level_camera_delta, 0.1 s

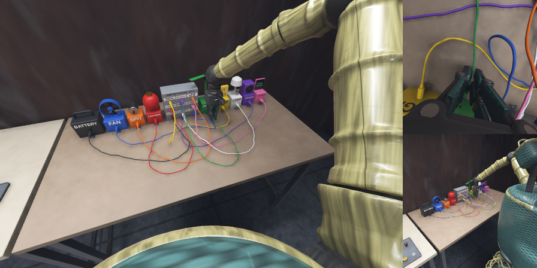R 59 547 709, -1 100 2, -95 -1 -31, 11. Base. Head -13 44. Camera 590, 0 70 71, 100 0 0

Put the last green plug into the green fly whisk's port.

R492501521501500499489 B500500500
